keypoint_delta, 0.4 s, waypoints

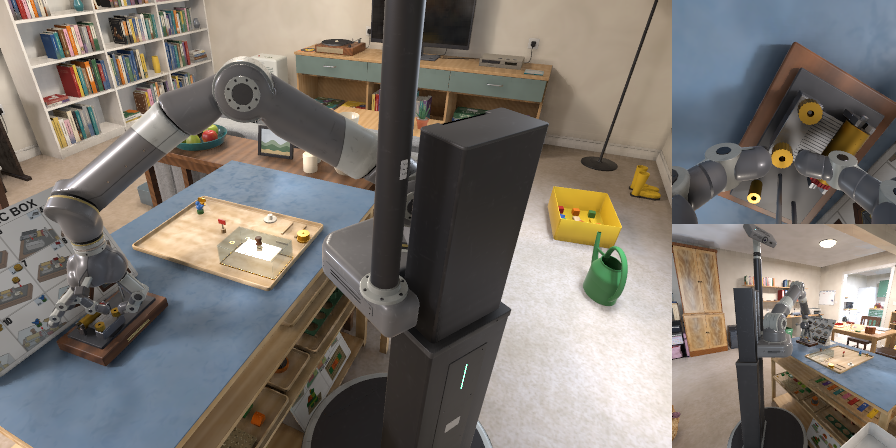R -499 693 721, 0 100 0, -100 0 -9, 18, tips 0 -22 157, 30 117 163, 0 19 159, -30 111 168. Base. Camera 1566, 0 54 84, 100 0 0

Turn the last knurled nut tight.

R499500500489500531515500469t500500500i500506495m500501501r500507495 B500500500
